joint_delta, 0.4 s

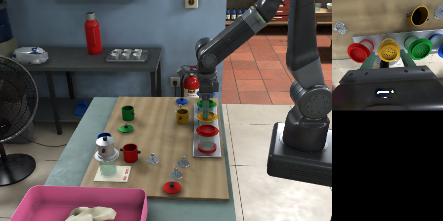R joints -18 22 110 0 49 3, 412 45 126, 0 0 -100, 26 -97 0, 72. Torso joints 485. Base. Camera 151 1195 748, 30 -83 -47, -95 -33 -2

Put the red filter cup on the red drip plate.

R443568381499551503503 B500500500
